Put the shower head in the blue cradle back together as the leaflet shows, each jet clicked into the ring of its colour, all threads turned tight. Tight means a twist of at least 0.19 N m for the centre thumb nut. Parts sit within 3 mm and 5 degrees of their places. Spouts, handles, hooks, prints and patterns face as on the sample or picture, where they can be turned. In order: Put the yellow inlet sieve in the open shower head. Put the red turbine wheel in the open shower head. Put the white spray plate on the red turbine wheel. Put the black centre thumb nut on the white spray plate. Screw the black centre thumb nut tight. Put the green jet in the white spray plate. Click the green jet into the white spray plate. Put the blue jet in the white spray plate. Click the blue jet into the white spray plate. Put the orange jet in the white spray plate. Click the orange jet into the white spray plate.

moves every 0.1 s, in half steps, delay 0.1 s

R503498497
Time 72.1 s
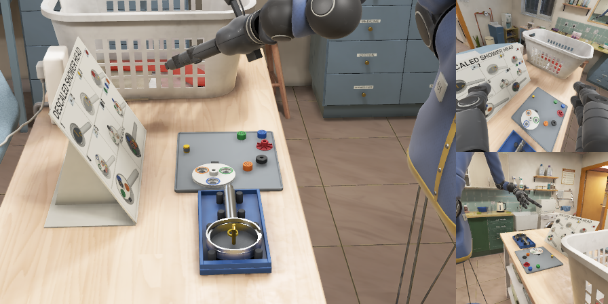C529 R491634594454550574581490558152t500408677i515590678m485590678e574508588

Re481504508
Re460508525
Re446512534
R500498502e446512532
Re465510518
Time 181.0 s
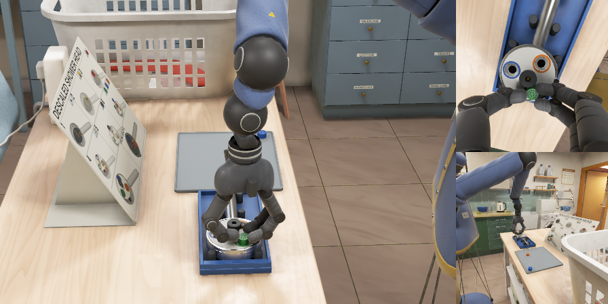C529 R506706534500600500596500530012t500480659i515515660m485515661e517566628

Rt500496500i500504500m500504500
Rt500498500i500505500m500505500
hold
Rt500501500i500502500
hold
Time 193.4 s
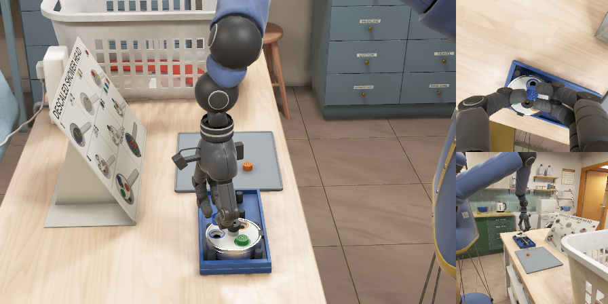C529 R494699540501600500464500593012t500480659i515514661m485514660e520563634

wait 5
R501508497
R499516498501502502500
R500520500
R500518500
R502516499
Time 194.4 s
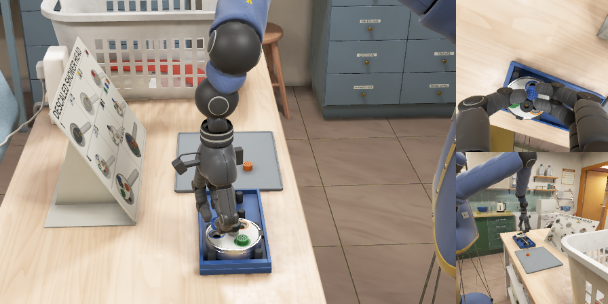C529 R493702540500600500465500594012t500480659i515514661m485514660e519565634

R501512497
R502510496
R502510496
hold
hold
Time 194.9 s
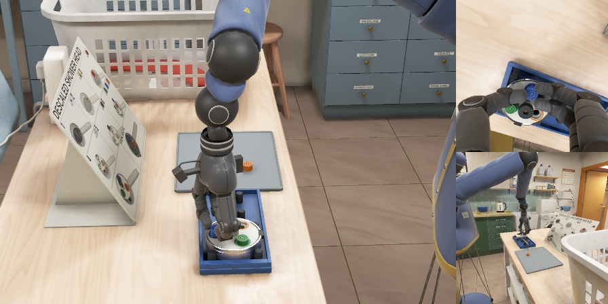C529 R493706540500600500465500594012t500480659i515514661m485514660e518568633

hold
Rt500502499i500497499m500497499
Rt500500499i500499500m500499500
Rt500498500i500502500m500502500
Rt500497500i500503500m500503500
Rt500496500i500505500m500505500
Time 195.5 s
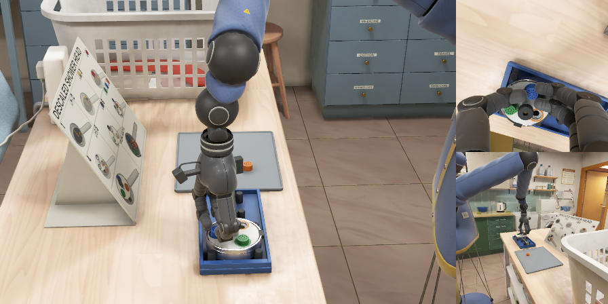C529 R493706540500600500465500594012t500480659i515514661m485514661e518568633

Rt500499500i500505500m500505500
R502498499
Ri500502499
R500496500t500501499
R500490500
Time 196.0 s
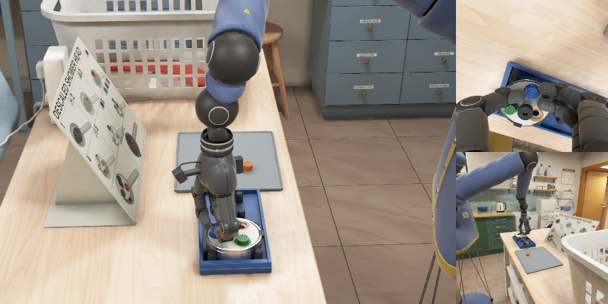C529 R493706540500600500465500594020t500477659i515520661m485520661e518568634

R499488506
R496492517
R494498520
R495504518
R496510509e500504507
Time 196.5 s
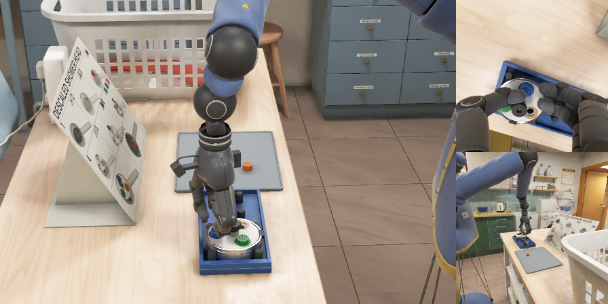C529 R492705544500600500465500594020t500478658i515520660m485520661e519567637

R499514503
R502516499
R502520499t500500502
R500524500
R499528503t500498505
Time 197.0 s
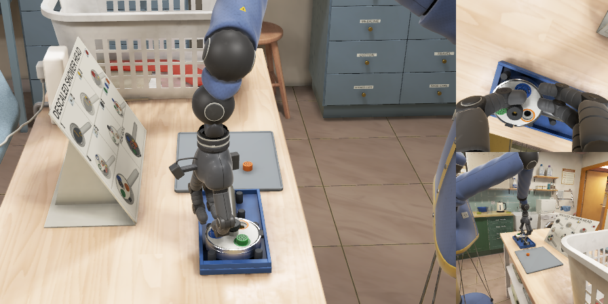C529 R492707545500600499465501594018t500480655i515520660m485520661e518568638

R500530504
Rt500496509
Rt500495510
Rt500495511
Rt500494512
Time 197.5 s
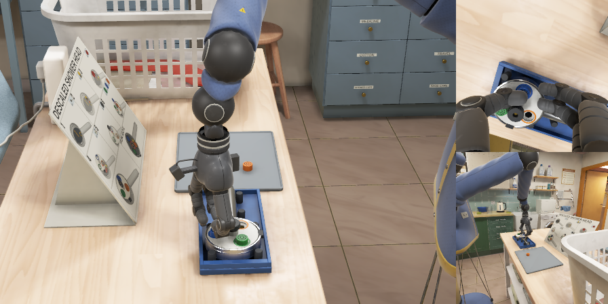C529 R492708544500600498465502594017t500481652i515520660m485520661e518569638

R499522506t500487513i500505500m500505499
R500514504t500485513
R500500504t500483513
R502484499t500484512i500502500m500502500
R504468500t500485509
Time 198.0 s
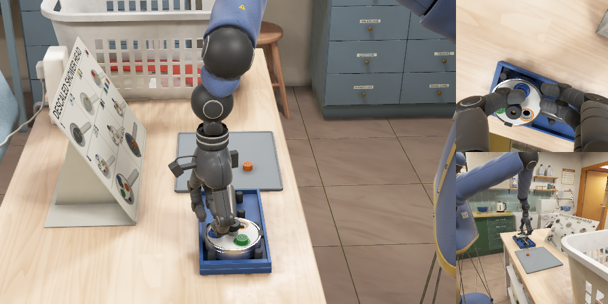C529 R491706546500600498465502594026t500477658i515524660m485525660e519568639

R509458506t500488505
R515458531t500501497
R519470564t500509493e533476557
R522484588t500510492e537484578
R524494598e539494589
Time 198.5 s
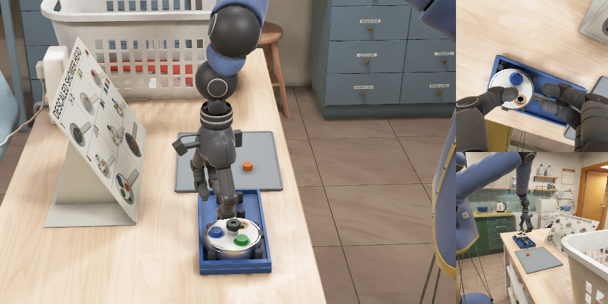C529 R493698553500600500465500594037t500466664i515525660m485525660e525562646

R525498600e543498591
R527500599e546500589
R527498599e551502588
R527496599e554504586
R525498600e558504584
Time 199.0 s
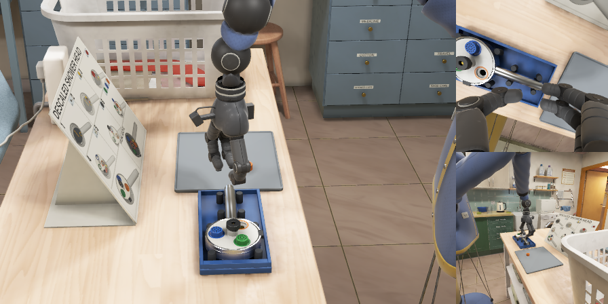C529 R500697581500600499465500594031t500472659i515525660m485525660e538560671

R525500600
R526508597
R525520593
R521530579e541526562
R516538559e525528543
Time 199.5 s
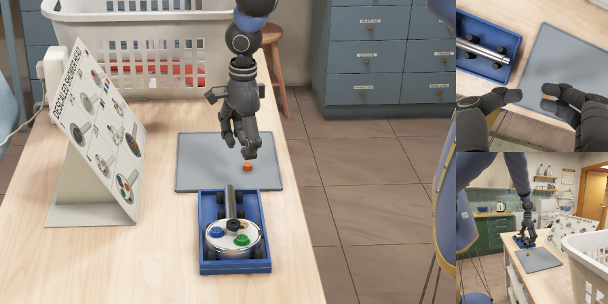C529 R507699608500600499465501594031t500472659i515525660m485525660e554564694

R509534537e513526528
R506526520e503520517
R504516510
R505508504
R503504501
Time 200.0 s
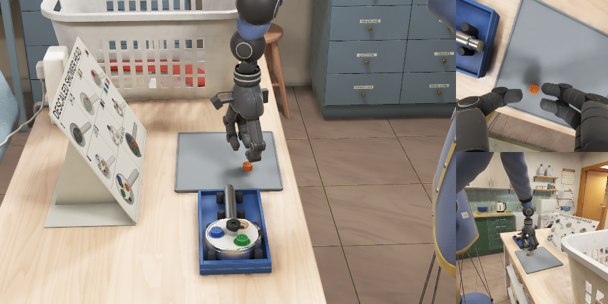C529 R509708619500600500465500594031t500472659i515525660m485525660e558569700

hold
hold
hold
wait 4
R504504500
R506510501
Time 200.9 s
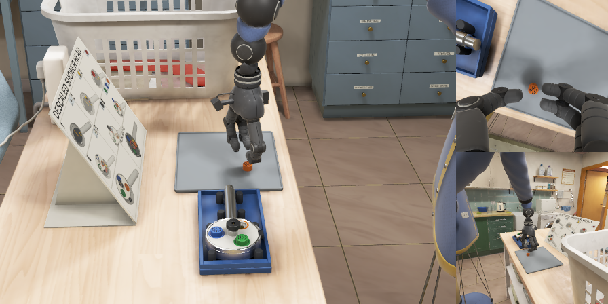C529 R509708619500600500465500594031t500472659i515525660m485525660e558569701

R507516503500502500500e500526514
R508520502e497536518
R506522501e494544520
R503522498e492542517
R503518498e493530511
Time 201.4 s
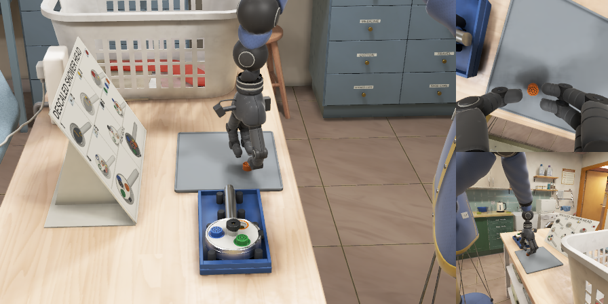C529 R510713620500600500466500594031t500472659i515525660m485525660e557576704

R501512497
R501504497
hold
hold
Rt500502500i500496500m500496500
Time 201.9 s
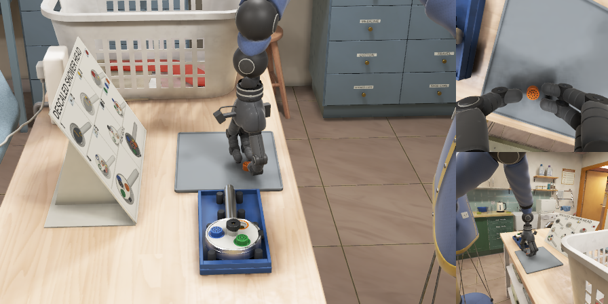C529 R511717620500600500466500594031t500472659i515525660m485525660e555579704

Rt500503500i500495500m500495500
Rt500503500i500495500
Rt500504500i500495500m500495500
Rt500504500i500495500m500495500
Rt500504500i500495500m500495500
Rt500504500i500495500m500495500
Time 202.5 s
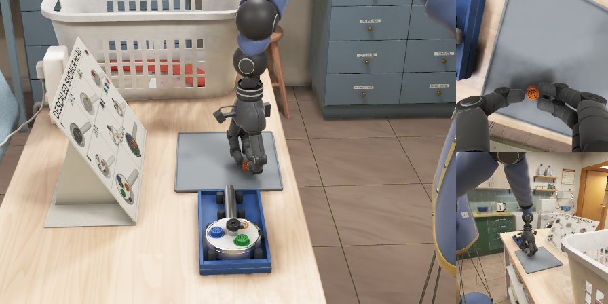C529 R511717620500600500466500594019t500477659i515518660m485519660e555579704

Rt500504500i500495500m500495500
Rt500504500i500495500m500495500
Rt500500499i500499500m500500499
Rt500502498i500498498m500498498
Rt500504497i500497497m500497497
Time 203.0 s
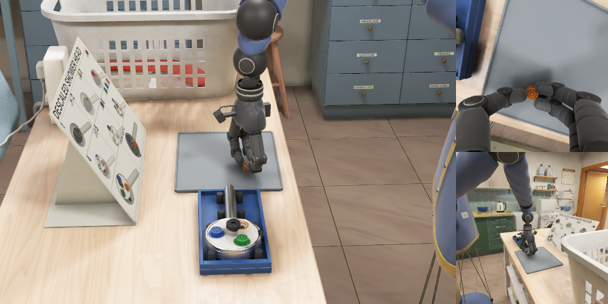C529 R511717620500600500466500594012t500480659i515514661m485515660e555579704

hold
R501488497t500506498i500495498m500495499
R501476497t500504499i500496499m500497499
R501458494501496502500
R503444489501494502500i500496498m500496498
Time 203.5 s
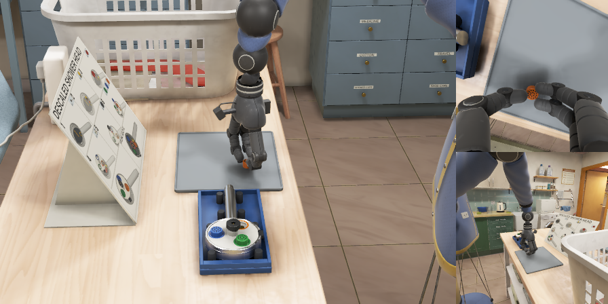C529 R510714620500600500466500594012t500481659i515514661m485515661e556578705

R500428474500490500500
R498422456501488497500e504452472
R496442429502484499500t500504498i500496497e478454450
R494466404500482500500i500495497e451470434
R492486394500484500500t500505498m500495497e438484428
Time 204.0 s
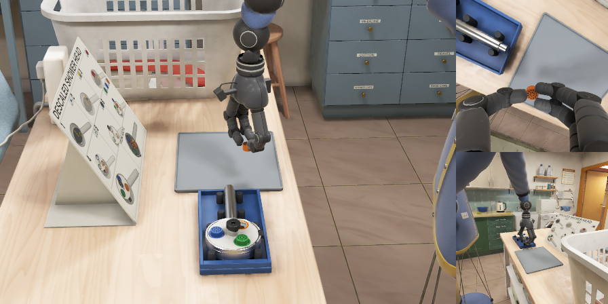C529 R510697608499600500455499589012t500481659i515514661m485515661e557567698

R492496394500486500500t500504498e435492423
R495500394499486498500e438496423
R495498394499486498500t500505498e442496423
R494496393498486501500t500503499i500496498m500496498e446498418
R494498393498486501500e450500416
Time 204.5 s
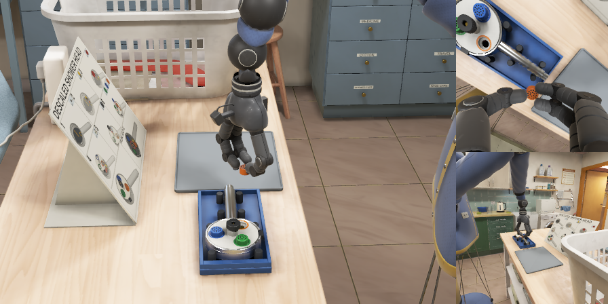C529 R508697580500600501443500582012t500481659i515514661m485515660e539562674

R494498393498486501500
R495500399500486500500i500496497
R495502413500486500500
R496506429498490501500
R498506452498494501500
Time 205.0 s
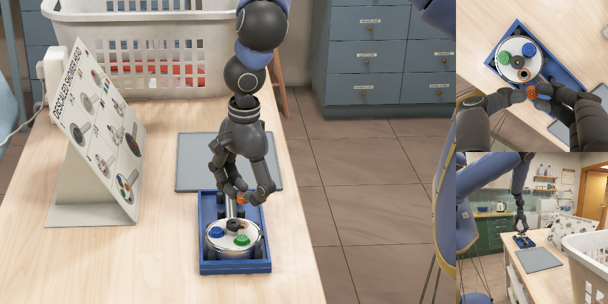C529 R506697554500600501433499574012t500480659i515514660m485514660e526562650

R500508469498496501500
R500508481e491506486
R501506490
R501502494
hold
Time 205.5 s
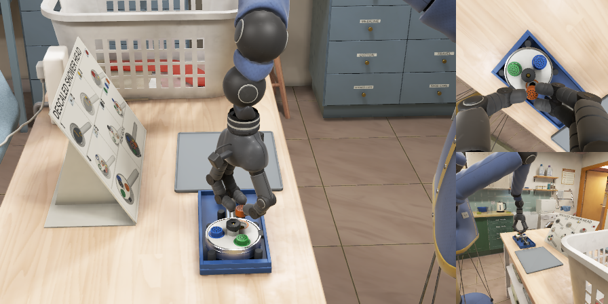C529 R505700548500600500431500572012t500480659i515514660m485514660e523563643

hold
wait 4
R501506497
R500514500
R500518500
R500518500
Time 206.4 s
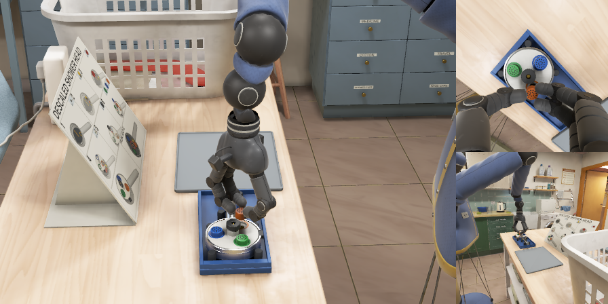C529 R505701548500600500431500572012t500480659i515514660m485514660e522565643

R502516499
R502512499
R501510497
R501508497
hold
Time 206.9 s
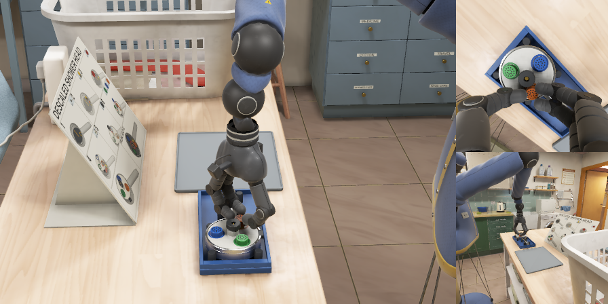C529 R505706548500600500431500572012t500480659i515514660m485514660e520568643

hold
hold
Rt500502499i500499500m500498499
Rt500500499i500500501m500500501
Rt500498500i500502500m500502500
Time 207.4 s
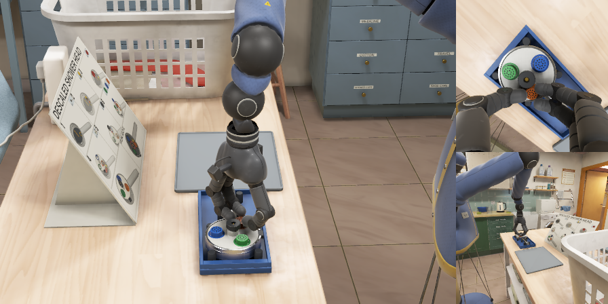C529 R505706548500600500431500572011t500480660i515514660m485514660e520568643

Rt500497500i500503500m500503500
Rt500496500i500506499m500506499
Rt500499500i500505500
hold
hold
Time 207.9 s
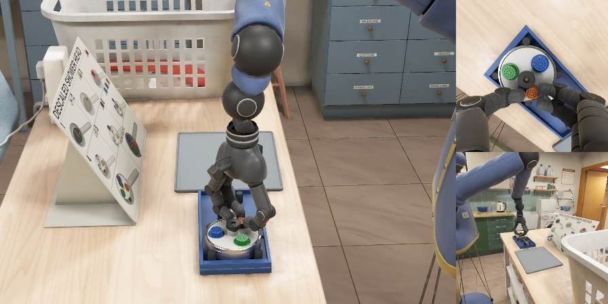C529 R505706548500600500431500572020t500477659i515518659m485519660e520568643

R502496499t500501499
R500490500
R496488505
R489492512
R485498514
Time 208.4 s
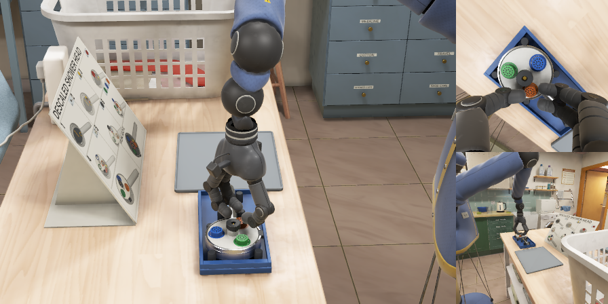C529 R504705549499600500431500572020t500478658i515520660m485520660e521567644

R487504513
R493508507
R498512501
R501516497t500500501
R499520498
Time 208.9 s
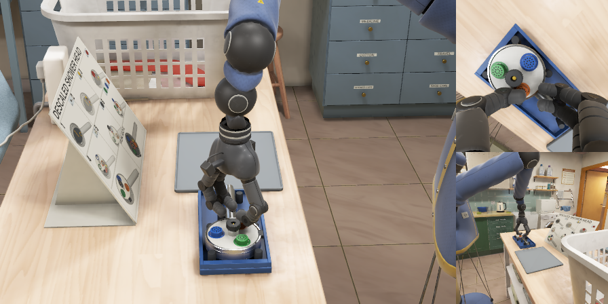C529 R502707552500600500431500572019t500479657i515520660m485520660e521569646

R497524499502500499500
R497528499t500499505
R497530502t500498506
Rt500497508
Rt500497509
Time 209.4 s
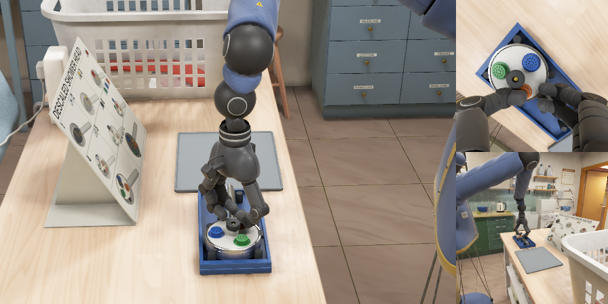C529 R502708551501600498431502572017t500480653i515520660m485520660e520571647

Rt500496510
Rt500496511
R497522502t500483512i500511500m500510500
R497516502t500478511i500514500m500513500
R497504499t500474511e500490486
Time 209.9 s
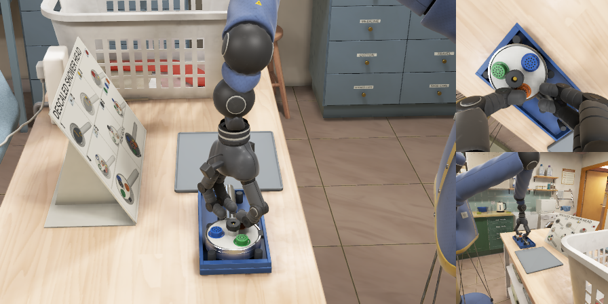C529 R502707552501600498431502572024t500478655i515524660m485525660e520571647

R502486496t500475511
R508470490t500478509
R511460488t500486504
R514448484t500502498
R517440478t500511494
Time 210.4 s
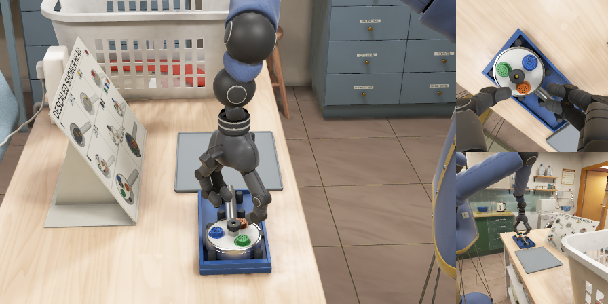C529 R502700551501600500431501572059t500452665i515533660m485533660e523565646

R517440475t500512494
R514448477t500508496
R512460481
R509474487
R506482491
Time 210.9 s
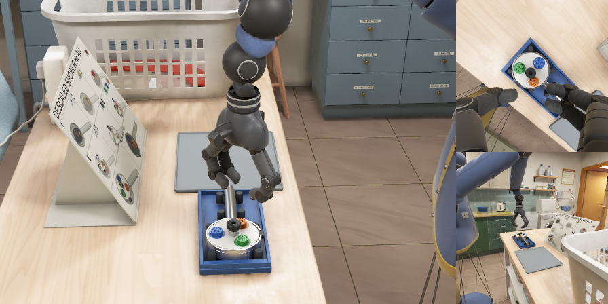C529 R505687546500600500431500572047t500464659i515534660m485533660e527557644

R503488493
hold
R502498496
hold
hold
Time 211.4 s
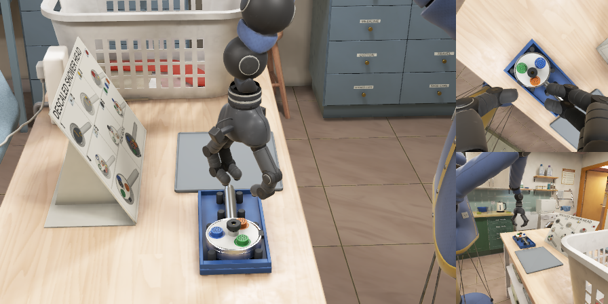C529 R506685545500600500431500572046t500465659i515534660m485533660e528555643

hold
hold
hold
hold
hold
